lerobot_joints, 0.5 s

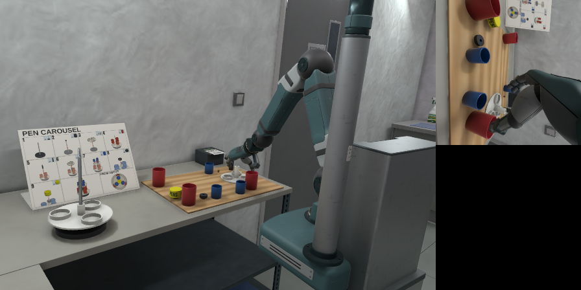R joints 8 18 127 -18 -56, 595 -97 133, 37 -56 -74, 84 55 0, 84, tips 15 -3 124, 21 97 125, 4 96 125. Torso joints 622. Camera -502 788 564, 80 -55 -24, -55 -83 7
{"j1.pos": 8.3, "j2.pos": 17.9, "j3.pos": 126.9, "j4.pos": -18.4, "j5.pos": -56.0, "grip.pos": 88, "thumb_x.pos": 15.2, "thumb_y.pos": -2.7, "thumb_z.pos": 123.8, "index_x.pos": 21.2, "index_y.pos": 96.5, "index_z.pos": 125.4, "middle_x.pos": 4.2, "middle_y.pos": 96.4, "middle_z.pos": 125.1, "t1.pos": 622.1}

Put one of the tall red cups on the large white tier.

{"j1.pos": 14.2, "j2.pos": 26.5, "j3.pos": 123.9, "j4.pos": -29.5, "j5.pos": -63.2, "grip.pos": 88, "thumb_x.pos": 15.3, "thumb_y.pos": -3.4, "thumb_z.pos": 123.6, "index_x.pos": 21.1, "index_y.pos": 96.6, "index_z.pos": 125.0, "middle_x.pos": 4.2, "middle_y.pos": 96.3, "middle_z.pos": 125.1, "t1.pos": 622.1}
